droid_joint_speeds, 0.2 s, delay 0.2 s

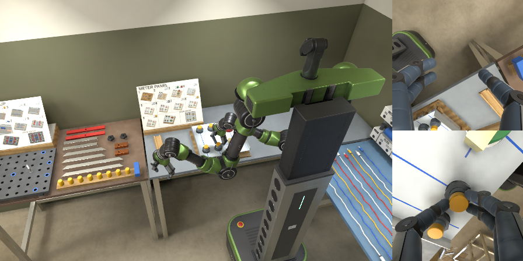R joints -62 19 92 -17 -75 -155, 371 257 104, 0 0 -100, -81 -59 0, 21, tips 0 -20 145, 12 19 146, -12 19 146. L joints 86 8 126 24 -100 153, 152 635 200, 0 0 -100, 67 74 0, 64, tips 0 41 145, 12 -40 146, -12 -40 146. Torso joints 658. Base. Camera -859 701 1423, 71 -18 -68, -25 -97 -2

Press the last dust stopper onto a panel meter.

[0.00, -0.02, -0.04, 0.00, 0.06, 0.02, 0.96, 0.000, 0.006, -0.002, 0.000, -0.005, -0.003, 0.000, -0.006, -0.002, 0.00, 0.00, 0.00, 0.00, 0.00, 0.00, 0.49, 0.000, 0.000, 0.000, 0.000, 0.000, 0.000, 0.000, 0.000, 0.000, 0.000, 0.000, 0.000, 0.00]
